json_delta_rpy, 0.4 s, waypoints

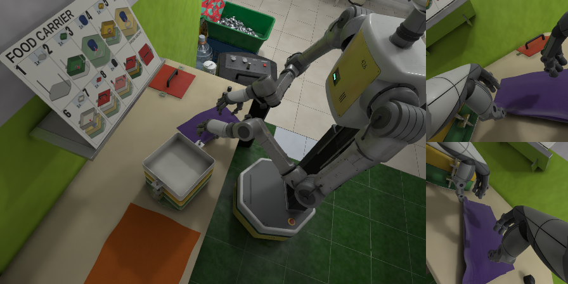R 479 -103 889, 18 2 -98, 97 14 19, 49, tips 13 18 134, 25 83 135, 6 83 135, -12 84 132. L 558 36 890, 21 -18 -96, -94 22 -25, 49, tips 13 -18 135, 25 -83 136, 7 -83 135, -11 -83 132. Base. Camera 614 695 1817, -7 -55 -83, -99 -8 14

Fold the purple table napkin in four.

{"right": {"position": {"x": 39.2, "y": 2.7, "z": -6.0}, "rotation": {"roll": 3.0, "pitch": 5.6, "yaw": 25.3}, "thumb": {"thumb_x": 0.2, "thumb_y": 0.4, "thumb_z": 0.3}, "index": {"index_x": 0.0, "index_y": -0.5, "index_z": 0.5}, "middle": {"middle_x": 0.0, "middle_y": -0.2, "middle_z": -0.1}, "ring": {"ring_x": 0.0, "ring_y": -0.5, "ring_z": 0.0}}, "left": {"position": {"x": -18.4, "y": -24.5, "z": -5.3}, "rotation": {"roll": -1.1, "pitch": 5.6, "yaw": 19.6}, "thumb": {"thumb_x": -0.4, "thumb_y": 0.2, "thumb_z": 0.0}, "index": {"index_x": 0.0, "index_y": 0.5, "index_z": -0.1}, "middle": {"middle_x": 0.0, "middle_y": -0.1, "middle_z": 0.0}, "ring": {"ring_x": 0.0, "ring_y": 0.5, "ring_z": 0.0}}, "base": {"forward": 0.0, "left": 0.1, "turn_left": 0.0}}
